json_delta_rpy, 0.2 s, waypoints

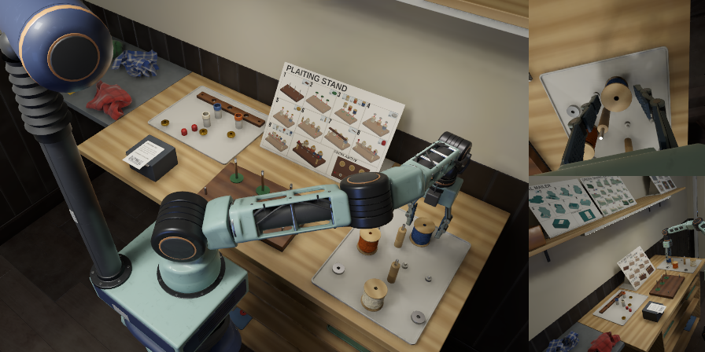R 588 -335 72, 0 0 -100, 4 -100 0, 71. Base. Camera -345 -496 1103, 56 43 -71, 60 -80 -1

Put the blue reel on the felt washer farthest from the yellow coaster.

{"arm": {"position": {"x": 0.4, "y": 0.9, "z": 0.7}, "rotation": {"roll": 0.0, "pitch": 0.2, "yaw": 0.9}, "grip": 0.38}, "base": {"forward": -0.5, "left": 0.2, "turn_left": 0.0}}
